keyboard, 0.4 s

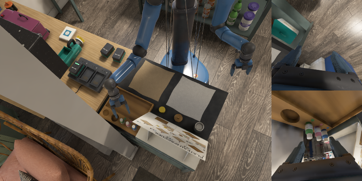R -275 1294 387, 22 74 -64, 95 0 32, 78. L 533 1362 666, 1 97 -26, 100 0 4, 94. Base. Camera 2278, -13 91 39, 99 14 0

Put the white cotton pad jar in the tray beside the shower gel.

R> d82 r16 w26 k1 e5
